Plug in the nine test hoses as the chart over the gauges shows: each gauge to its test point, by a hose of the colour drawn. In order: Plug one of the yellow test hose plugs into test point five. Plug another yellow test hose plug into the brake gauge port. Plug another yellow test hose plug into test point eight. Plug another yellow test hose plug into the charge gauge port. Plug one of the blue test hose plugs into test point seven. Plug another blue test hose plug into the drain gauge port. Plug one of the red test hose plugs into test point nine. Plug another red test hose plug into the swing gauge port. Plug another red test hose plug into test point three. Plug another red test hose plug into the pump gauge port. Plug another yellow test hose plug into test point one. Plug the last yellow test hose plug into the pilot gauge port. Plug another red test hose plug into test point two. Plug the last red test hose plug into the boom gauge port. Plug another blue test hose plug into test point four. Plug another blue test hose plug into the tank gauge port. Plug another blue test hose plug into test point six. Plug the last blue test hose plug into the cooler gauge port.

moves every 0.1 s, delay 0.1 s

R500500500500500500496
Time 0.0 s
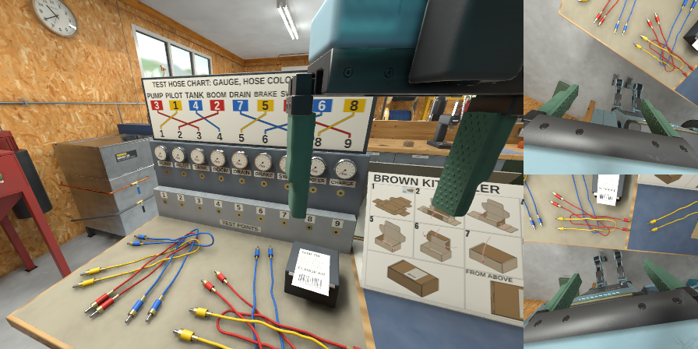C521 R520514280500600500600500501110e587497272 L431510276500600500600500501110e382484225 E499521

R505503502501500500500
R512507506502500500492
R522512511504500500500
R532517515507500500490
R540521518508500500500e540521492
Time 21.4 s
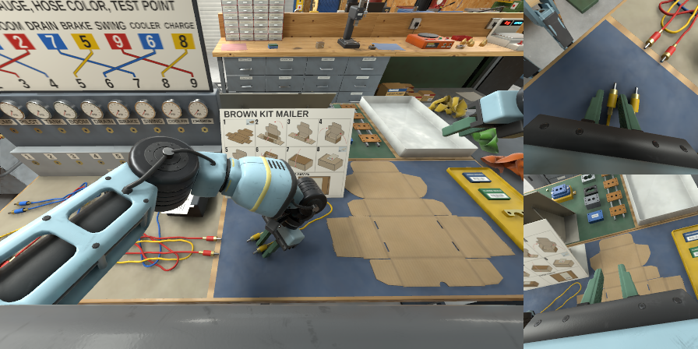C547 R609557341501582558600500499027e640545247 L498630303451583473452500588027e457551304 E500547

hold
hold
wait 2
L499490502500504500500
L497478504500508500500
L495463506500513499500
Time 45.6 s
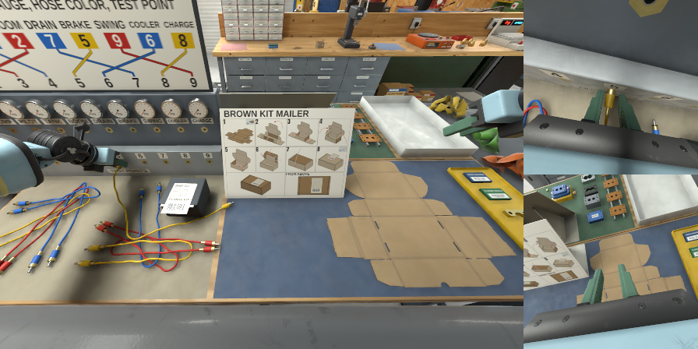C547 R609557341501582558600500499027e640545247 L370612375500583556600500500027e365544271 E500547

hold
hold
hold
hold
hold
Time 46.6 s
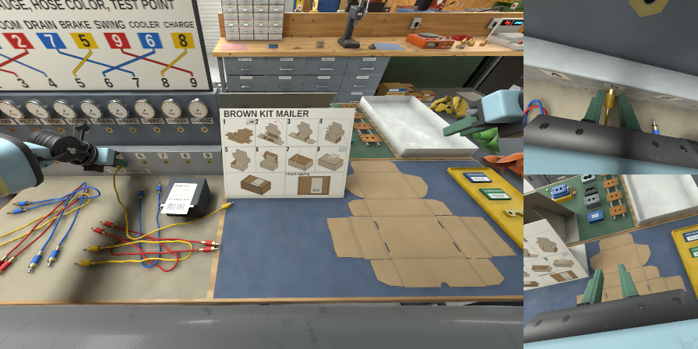C547 R609557341501582558600500499027e640545247 L370612375500583556600500500027e365544271 E500547

hold
hold
hold
hold
hold
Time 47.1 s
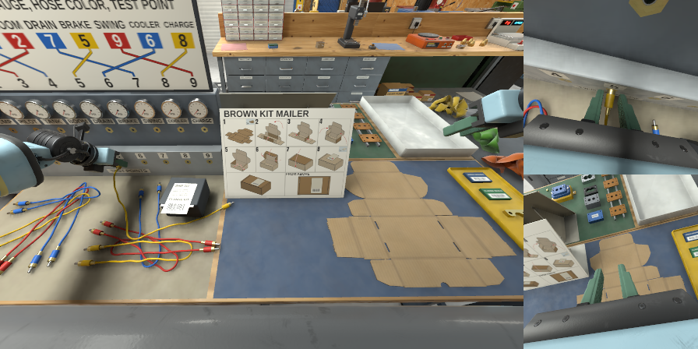C547 R609557341501582558600500499027e640545247 L370612375500583556600500500027e365544271 E500547

hold
hold
hold
hold
hold
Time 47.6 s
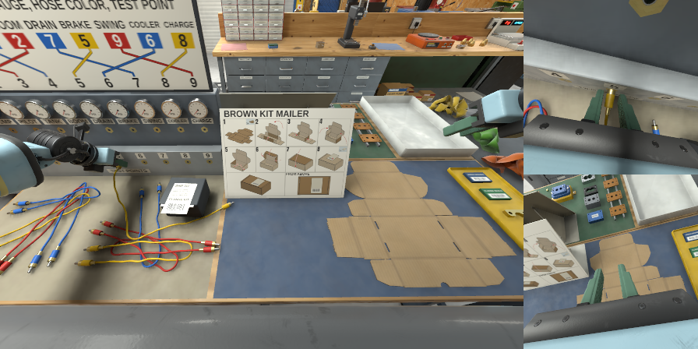C547 R609557341501582558600500499027e640545247 L370612375500583556600500500027e365544271 E500547

hold
L500492495
L502483489499501500500
L506472483499502500500
L513464478498503500500
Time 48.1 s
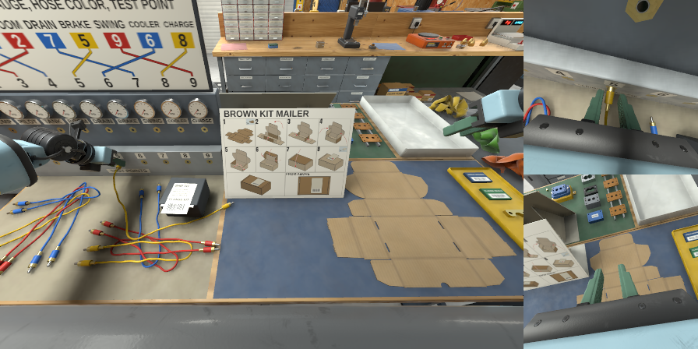C547 R609557341501582558600500499027e640545247 L371608373500583556600500499027e363543268 E500547

L524460476496507500500e491483482
L534462477494511500500
L543468479493514501500
L548476480492515501500
L553482483491515501500
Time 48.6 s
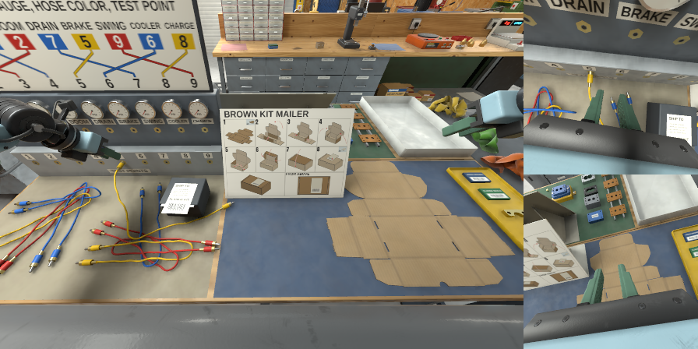C547 R609557341501582558600500499027e640545247 L385589361508587549599500483027e359536261 E500547

L556489484491516502500
L558496485492517503500e514491524
L559502486492517503500e517491527
L557508487492516504500e520492529
L557512488492516504500e523496531
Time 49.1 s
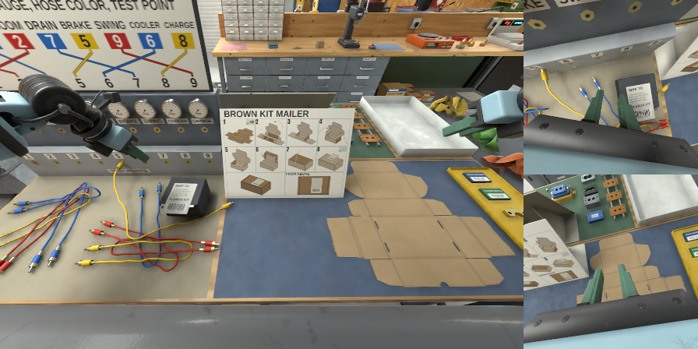C547 R609557341501582557600500499027e640545247 L415584352516594532589500455027e364531270 E500547

L555517489493515504500e526499532
L554522489494515504500e529501532
L552526490494515504500e533502532
L549530490494515505500e535507531
L545535491495514505500e536513529
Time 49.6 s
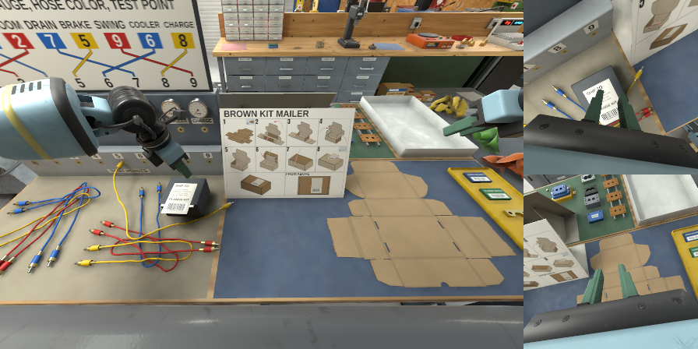C547 R609557341501582558600500499027e640545247 L445594345514598515572500431027e380530288 E500547

L542538492496513505500e537516526
L535539494497511504500e534517521
L526539495498509503500
L515532496
L507521498500501500500
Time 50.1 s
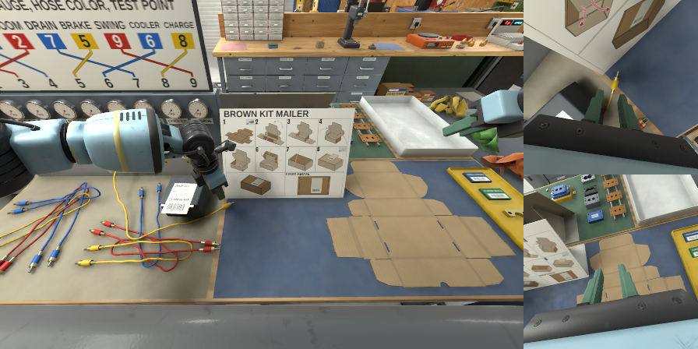C547 R609557341501582557600500499027e640545247 L466615341507600505555500416027e399539300 E500547

L502511500500500500500
hold
L500500500
hold
L500501500
L501506501
